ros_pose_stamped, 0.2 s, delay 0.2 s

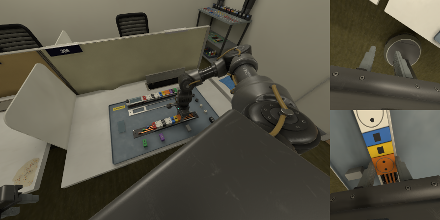R 391 -381 43, 0 0 -100, 96 -28 0, 44. L 360 350 207, 0 0 -100, 0 -100 0, 42. Base. Head -36 53. Camera 111 -44 687, 49 -36 -80, -59 -81 0
right_pose: {position: {x: 0.3911, y: -0.3811, z: 0.0433}, orientation: {x: 0.801, y: 0.599, z: -0.001, w: 0.000}}
right_gripper: {position: 0.0436}
left_pose: {position: {x: 0.3598, y: 0.3497, z: 0.2071}, orientation: {x: 1.000, y: 0.001, z: 0.000, w: 0.000}}
left_gripper: {position: 0.0418}
base: {forward: 0.0000, left: 0.0000, turn_left: 0.000}
head: {pan: -0.631, tilt: 0.922}

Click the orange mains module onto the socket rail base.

right_pose: {position: {x: 0.3914, y: -0.3810, z: 0.0452}, orientation: {x: 0.801, y: 0.599, z: 0.000, w: 0.001}}
right_gripper: {position: 0.0556}
left_pose: {position: {x: 0.3596, y: 0.3499, z: 0.2070}, orientation: {x: 1.000, y: 0.001, z: 0.000, w: 0.001}}
